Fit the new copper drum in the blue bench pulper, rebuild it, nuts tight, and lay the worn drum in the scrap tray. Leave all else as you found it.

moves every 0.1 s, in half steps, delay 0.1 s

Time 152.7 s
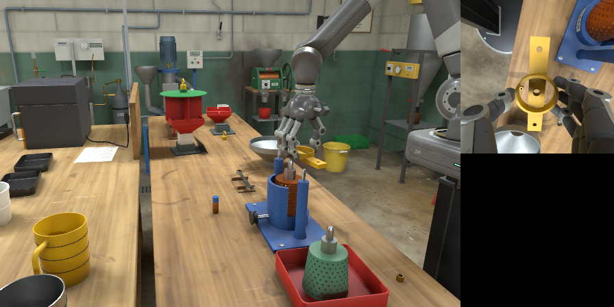C518 R551580525499600500411499454079t500447676i530539678m500549678r470538678e626447509

R475438422500510498500
R472456411500512500500e501494476
R469466405500512500500e494498485
R470468407498512500500e488500483
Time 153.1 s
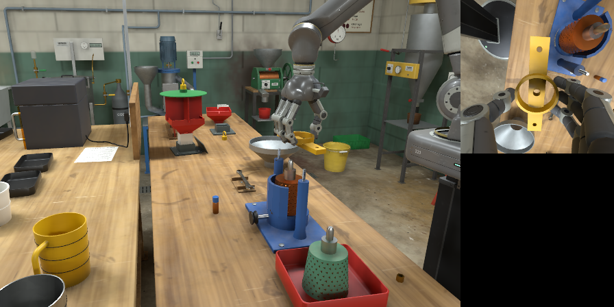C518 R545568507500600501408500462079t500447676i530539678m500549678r470538678e628445502

R469470405498512500500e484502484
R469472403500512500500
R472472407500512500500
R474474414498512500500
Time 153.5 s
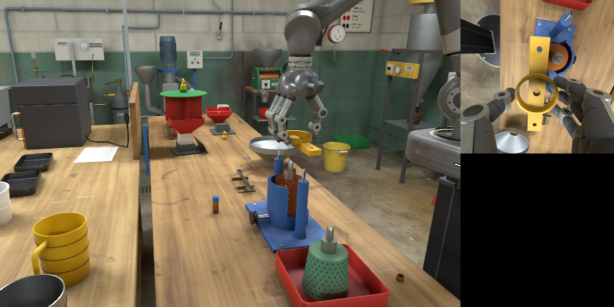C518 R539562486500600501404500470079t500447676i530539678m500549678r470538678e623445498

R481484434498508500500
R485498453498506500500
R491510475
R497516490
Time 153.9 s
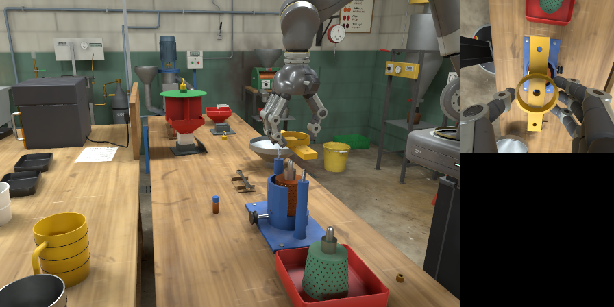C518 R534561473500600500403500477079t500447676i530539678m500549678r470538678e618447498

R500510498
hold
hold
hold
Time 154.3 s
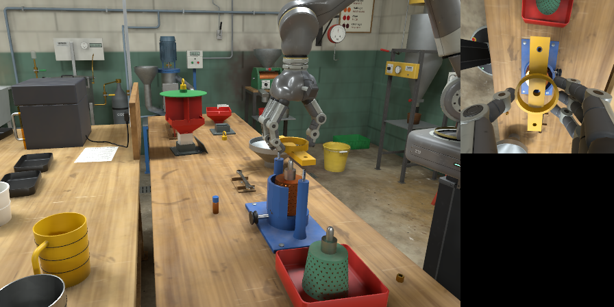C518 R534563472500600500403500477079t500447676i530539678m500549678r470538678e617447498

hold
R500506500
R500514500
R498516500
R500514500
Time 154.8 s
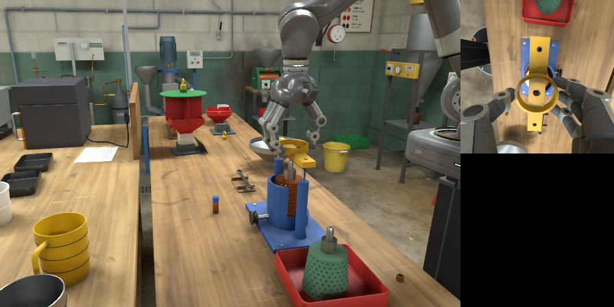C518 R534565472500600500403500477079t500447676i530539678m500549678r470538678e616448499

R502514500
R500510500
R500504500
hold
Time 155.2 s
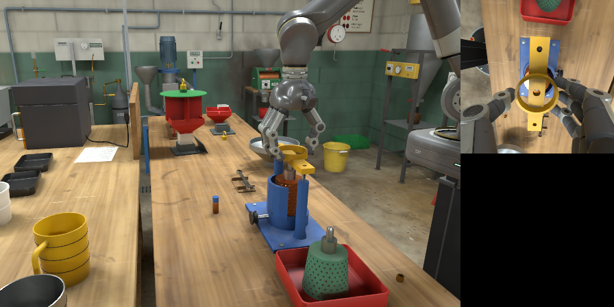C518 R534569472500600500403500477079t500447676i530539678m500549678r470538678e614449500

hold
hold
R500504500
R500510500
R500516500
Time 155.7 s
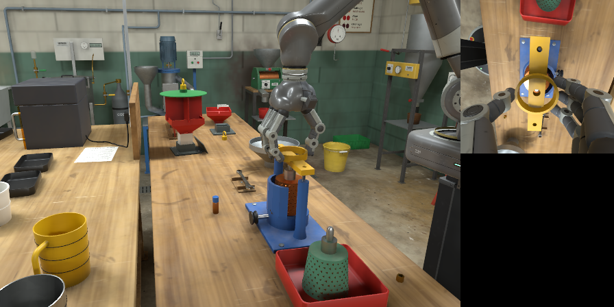C518 R534570472500600500403500477079t500447676i530539678m500549678r470538678e613449500

R500518500
R502516502
R500512500
R500504500
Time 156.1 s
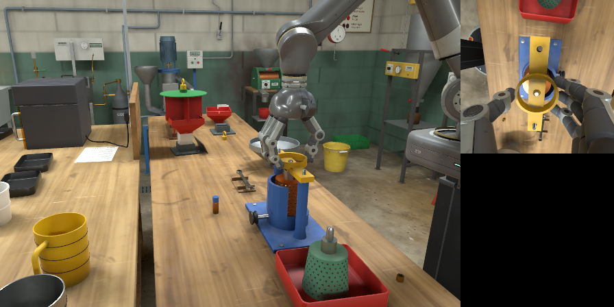C518 R534575472500600500403500477079t500447676i530539678m500549678r470538678e611450501

hold
hold
R500504500t500508500i500495500m500496500r500496500
Rt500501500i500499500m500500501r500499500
R500502500t500499500i500502500m500502500r500502500
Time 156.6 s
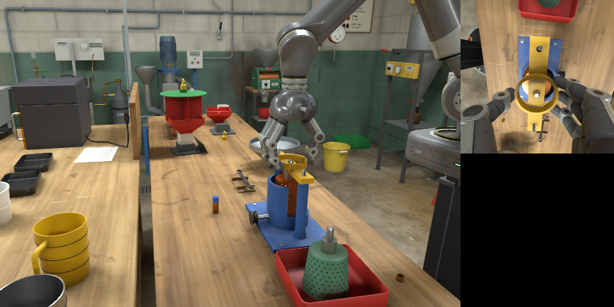C518 R534575472500600500403500477080t500446676i530539678m500550678r470538678e611450501

Rt500498500i500503500m500503500r500503500
Rt500497500i500504500m500504500r500504500
Rt500492500i500512500m500507500r500512500
Rt500486500i500521500m500513500r500522500
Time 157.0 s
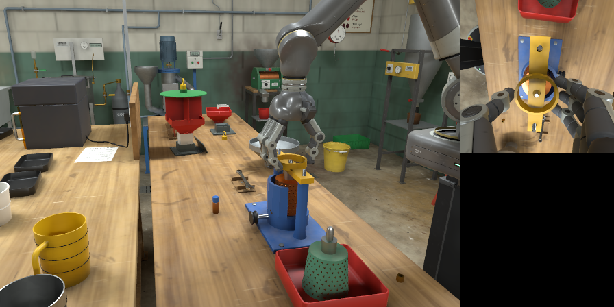C518 R534575472500600500403500477086t500444676i530542678m500553678r470541678e610451501

Rt500490500m500509500
Rt500497500
hold
hold
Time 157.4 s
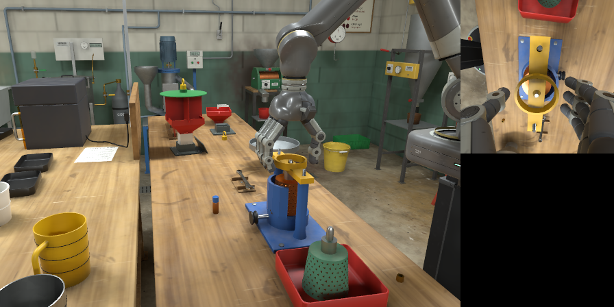C518 R534575472500600500403500477104t500435676i530562678m500563678r470562678e610451501

hold
R500496500
R500490500
R502480500
R502470500e518494500
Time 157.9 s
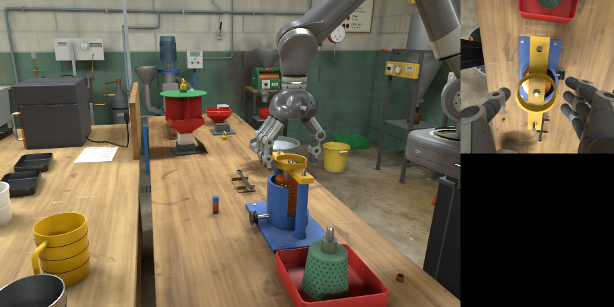C518 R534573472500600500403500477104t500435676i530562678m500563678r470562678e612450500

R500470500
R498476502
R498486500
hold
